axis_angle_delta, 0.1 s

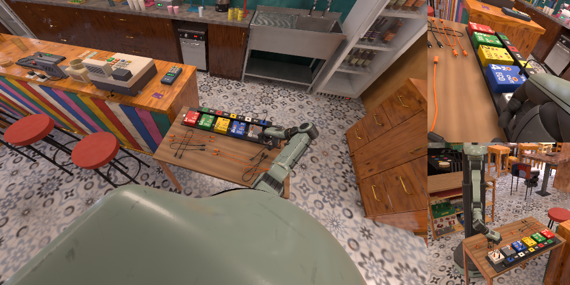R 644 86 74, -23 9 -97, 31 95 1, 8, tips 23 37 129, 24 76 131, 8 52 90, -13 48 80. Base. Head 38 57. Camera 86 43 817, 44 34 -84, 61 -79 0

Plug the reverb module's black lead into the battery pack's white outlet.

position: -1.2 -0.5 -0.5; rotation: 0.19 0.98 0.07 3.5; gripper: 0.7; thumb: 0.0 0.1 0.0; index: 0.0 0.0 0.0; middle: 0.0 0.0 0.0; ring: 0.0 0.0 0.0
base: 0.0 0.0 0.0
head: -0.1 0.0
